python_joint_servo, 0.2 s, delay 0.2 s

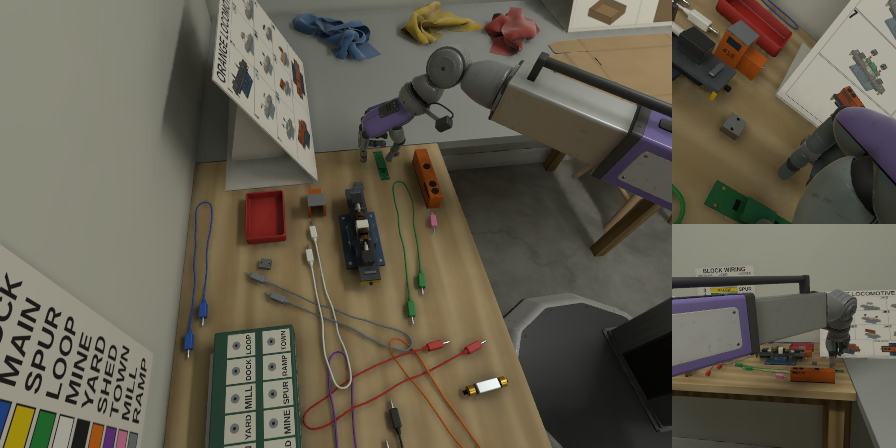R joints 43 93 161 24 -64 -42, 633 -430 25, 0 0 -100, 100 -9 0, 19, tips 15 21 122, 15 74 123, 6 36 87, -9 31 78, -18 32 70. Torso joints 495. Base. Camera 804 128 625, -8 -55 -83, -99 14 0
arm.servo_j([0.745, 1.620, 0.161, 0.418, -1.119, -0.739])
arm.gripper.move(0.019)
arm.move_thumb(0.015, 0.021, 0.122)
arm.move_index(0.015, 0.074, 0.123)
arm.move_middle(0.006, 0.036, 0.087)
arm.move_ring(-0.009, 0.031, 0.078)
arm.move_little(-0.018, 0.032, 0.070)
torso.move(0.495)
base.move(0.000, 0.000, 0.000)

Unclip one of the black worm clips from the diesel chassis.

arm.servo_j([0.706, 1.700, 0.161, 0.391, -1.182, -0.679])
arm.gripper.move(0.011)
arm.move_thumb(0.015, 0.027, 0.121)
arm.move_index(0.016, 0.068, 0.123)
arm.move_ring(-0.009, 0.031, 0.077)
